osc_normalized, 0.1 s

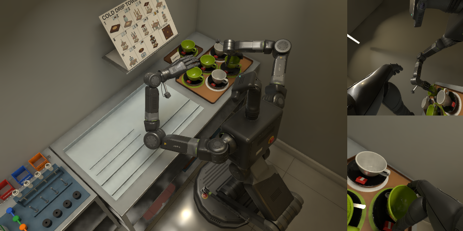R 514 -438 93, 0 -2 -100, 2 -100 2, 96, tips 15 -10 124, 21 108 122, 4 103 126, -13 99 122, -28 100 104. L 470 48 347, 13 -79 -60, 43 59 -69, 96, tips 15 24 117, 21 -117 117, 3 -118 118, -12 -118 115, -28 -115 94. Base. Camera -193 750 1284, 43 -39 -81, -67 -74 0

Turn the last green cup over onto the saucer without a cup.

[0.000, 0.000, -0.030, -0.019, 0.002, 0.001, -0.77, 0.000, 0.000, 0.000, 0.000, 0.000, 0.000, 0.000, 0.000, 0.000, 0.000, 0.000, 0.000, 0.000, 0.000, 0.000, 0.000, 0.000, 0.000, 0.000, 0.000, 0.000, -0.99, 0.000, 0.000, 0.000, 0.000, 0.000, 0.000, 0.000, 0.000, 0.000, 0.000, 0.000, 0.000, 0.000, 0.000, 0.000, 0.000, 0.000, 0.000]
